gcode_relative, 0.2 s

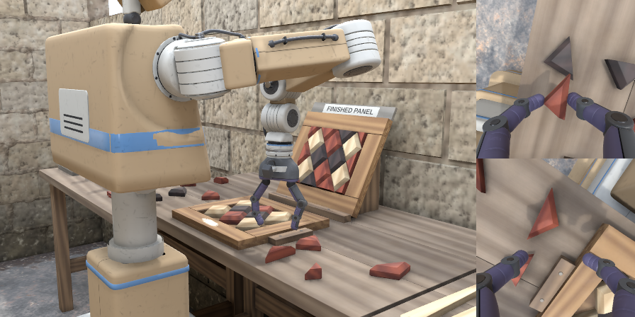R 271 -179 149, -6 -3 -100, -49 87 0, 66, tips 0 -42 147, 0 41 147. L 233 354 150, -5 18 -98, 96 29 1, 25, tips 0 21 146, 0 -21 147. Base. Camera -424 -1027 487, 56 81 -17, 82 -57 -1

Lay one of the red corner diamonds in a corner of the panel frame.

T1 G91 G1 X-12.0 Y-58.5 Z-3.3 A-1.1 B1.8 C-3.9 S65.9
T2 G91 G1 X6.9 Y-57.6 Z-1.6 A-0.1 B0.1 C-15.2 S10.5
